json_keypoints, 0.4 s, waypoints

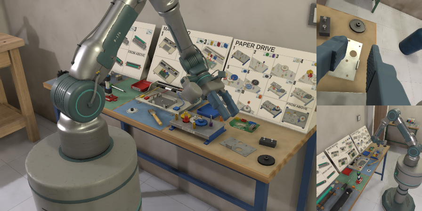R 327 -398 124, -50 -63 -59, -84 52 16, 35. Base. Camera -778 -559 741, 83 31 -46, 33 -94 -6
{"arm": {"points": [387.8, -322.1, 194.5, 350.7, -412.3, 119.2, 304.2, -383.6, 128.1]}, "base": [0.0, 0.0, 0.000]}

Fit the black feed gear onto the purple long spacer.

{"arm": {"points": [335.8, -458.0, 182.3, 284.0, -542.8, 109.5, 242.9, -506.6, 117.6]}}
